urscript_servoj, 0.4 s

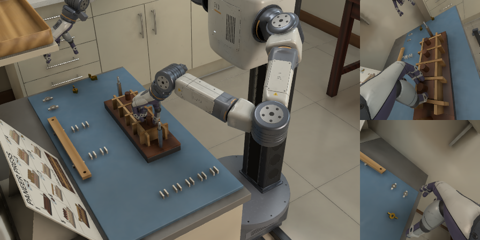R joints 105 69 -109 94 76 -51 32, 610 -406 975, 0 0 -100, 100 0 0, 96, tips 15 -11 123, 23 105 124, 6 95 126, -10 40 66, -21 39 59. L joints 64 43 -70 116 69 -62 8, 479 61 908, 0 0 -100, -48 88 1, 28, tips 15 -25 124, 24 -68 125, 6 -69 125, -10 -40 66, -21 -39 60. Torso joints 669. Base. Camera 951 1096 1758, -39 -69 -60, -86 52 -3
servoj([1.8276, 1.2027, -1.9007, 1.6489, 1.3329, -0.8968, 0.5517]) # right
rq_move(1) # right
set_thumb([0.015, -0.011, 0.123]) # right
set_index([0.023, 0.105, 0.124]) # right
set_middle([0.006, 0.095, 0.126]) # right
set_ring([-0.010, 0.040, 0.066]) # right
set_little([-0.021, 0.039, 0.059]) # right
servoj([1.1094, 0.7584, -1.2260, 2.0229, 1.2019, -1.0907, 0.1312]) # left
rq_move(179) # left
set_thumb([0.015, -0.025, 0.124]) # left
set_index([0.024, -0.068, 0.125]) # left
set_middle([0.006, -0.069, 0.125]) # left
set_ring([-0.010, -0.040, 0.066]) # left
set_little([-0.021, -0.039, 0.060]) # left
set_torso([0.669])
set_base([0.000, 0.000, 0.0000])

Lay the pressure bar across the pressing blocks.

servoj([1.8248, 1.1874, -1.8995, 1.6504, 1.3238, -0.8991, 0.5726]) # right
rq_move(0) # right
set_thumb([0.015, -0.010, 0.124]) # right
set_index([0.024, 0.103, 0.125]) # right
set_middle([0.006, 0.103, 0.125]) # right
servoj([1.1204, 0.7584, -1.2196, 2.0265, 1.2134, -1.1015, 0.1342]) # left
rq_move(180) # left
set_middle([0.006, -0.068, 0.125]) # left
set_ring([-0.010, -0.040, 0.065]) # left
set_little([-0.021, -0.039, 0.059]) # left
